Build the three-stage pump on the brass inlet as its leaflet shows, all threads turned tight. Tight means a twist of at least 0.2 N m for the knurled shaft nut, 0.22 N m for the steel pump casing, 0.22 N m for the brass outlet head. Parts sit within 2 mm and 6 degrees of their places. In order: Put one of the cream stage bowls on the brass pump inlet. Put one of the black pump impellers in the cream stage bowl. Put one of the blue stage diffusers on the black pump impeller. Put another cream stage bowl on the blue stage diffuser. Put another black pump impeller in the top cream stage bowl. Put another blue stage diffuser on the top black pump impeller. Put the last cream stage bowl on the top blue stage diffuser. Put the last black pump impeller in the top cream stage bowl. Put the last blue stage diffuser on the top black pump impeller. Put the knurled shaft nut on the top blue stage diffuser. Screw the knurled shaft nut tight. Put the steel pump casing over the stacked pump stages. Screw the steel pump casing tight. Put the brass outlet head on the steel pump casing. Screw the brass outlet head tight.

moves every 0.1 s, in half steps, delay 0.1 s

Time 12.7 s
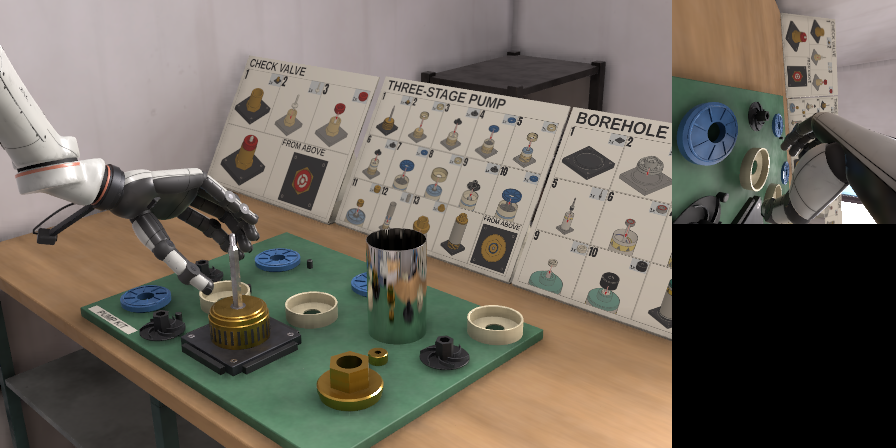C521 R451629541568571482532493595092t521510677i530623678m506623678r482624673l462625656e399511444

hold
hold
R499516497
R499534497
R501538498501498498500
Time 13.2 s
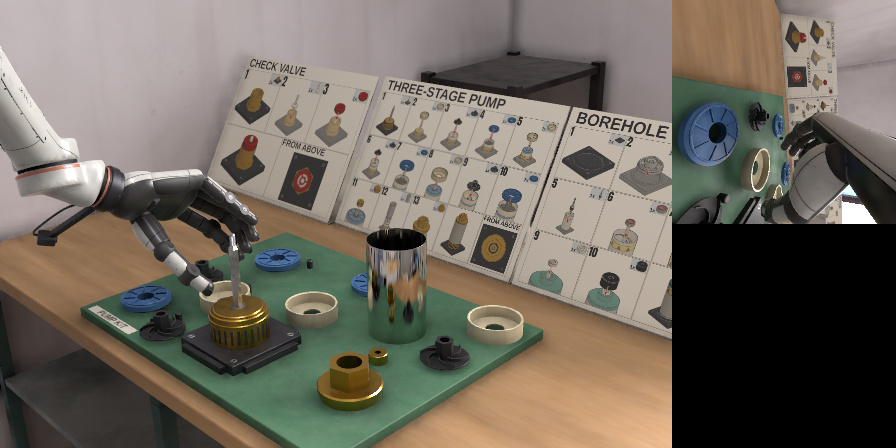C521 R451630541568571483532493595092t521510677i530623678m506623678r482624673l462625656e399512444

R501532498
R500526496
R499516497
hold
hold
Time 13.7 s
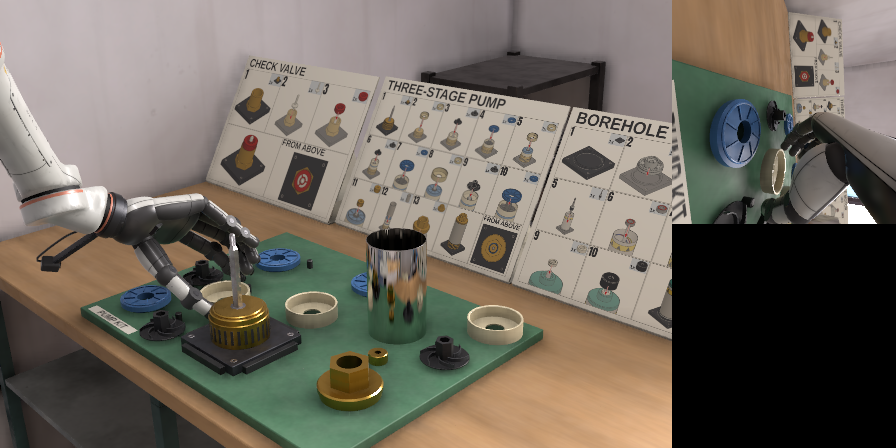C521 R451639541569571483531493595092t521510677i530623678m506623678r482624673l462625656e399515449

hold
hold
Rt500502500i500498500m500497500r500497500
Rt500508500i500493500m500492500r500492500l499495499
Rt500511500i500489500m500488500r500488500l499492499
Rt500510500i500490500m500495500r500495500l500491499
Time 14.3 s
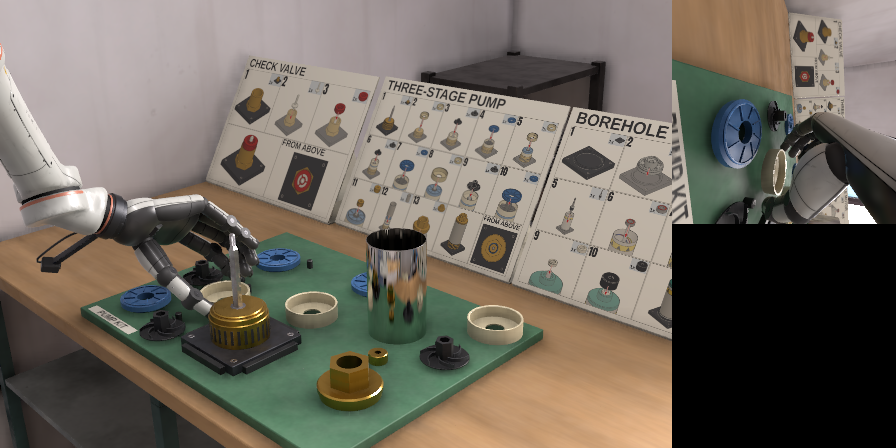C521 R451639541569571483531493595082t522515677i530618678m506617678r482619673l461621656e399515449

Rt500503500i500495500m500495500r500495500l500497500
Ri500499500m500499500r500494500l500495500
Rt500509499i500495499m500497499
Rt501516498i500492499m500497499r500497500
Rt501517498i500490499m500497499
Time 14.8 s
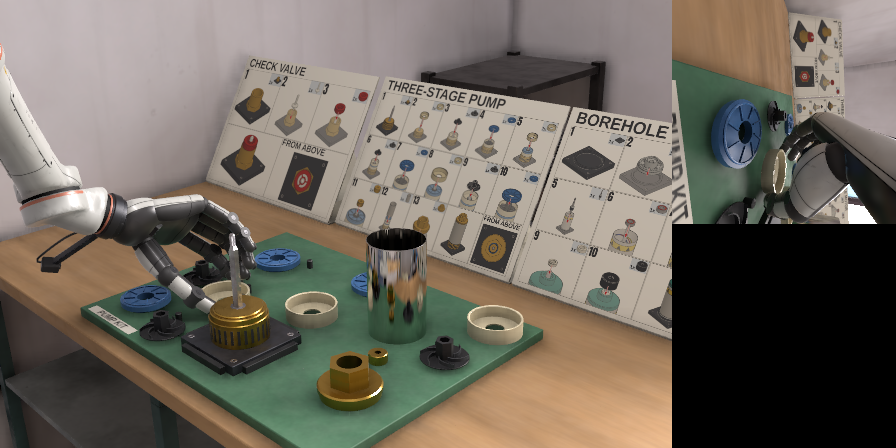C521 R451639541569571483531493595070t521520677i530614678m506610677r482608673l461612655e399515449

Rt501518498i499486499m500495500r500498500l500498500
Rr500496500l500496500
Rt502515498i499486499
Rt502511499i500488499
Rt502507499i500490499m500501500
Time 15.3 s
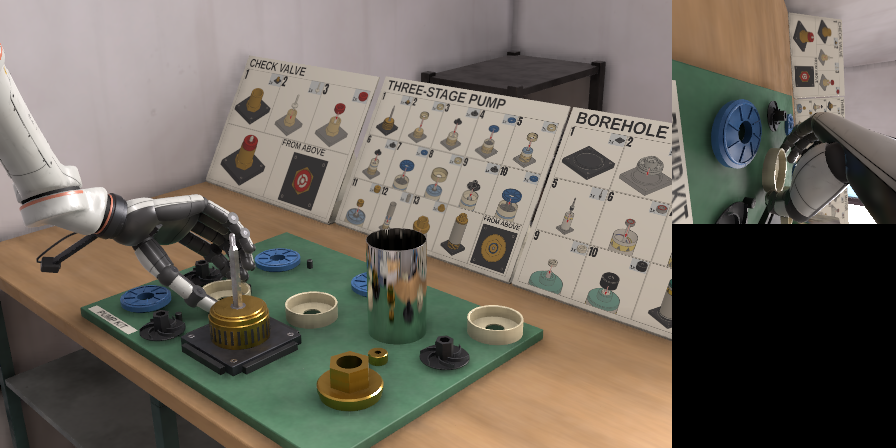C521 R451639541569571483531493595066t521523676i530615678m506605677r482605673l461608655e399515449

R501496498t501505499i500491499m500502500
R501484498t501503500i499492500
R501466496t501503500i499493500
R500438496t501505500i499493499
R500412496t501508499
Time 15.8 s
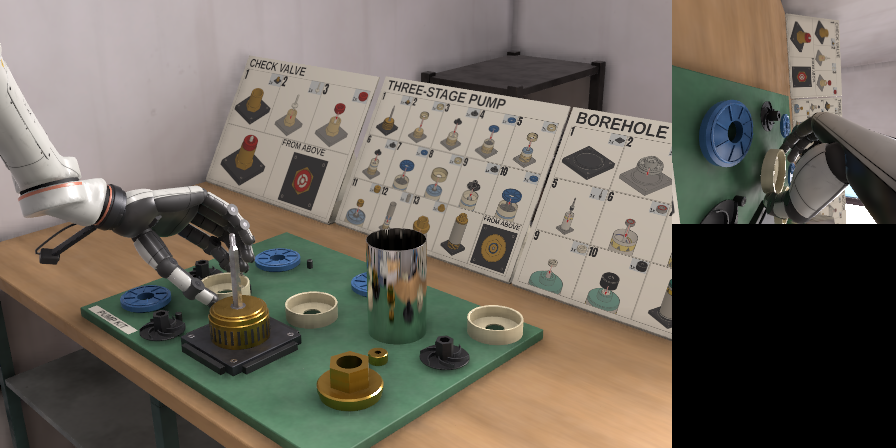C521 R451634541569571483531493595069t522520677i530613679m506607677r482604673l461608655e399514447

R501388492
R504382484t500510499i500493499
R511388464i500491499
R518398441499502502500m500499500
R526414418
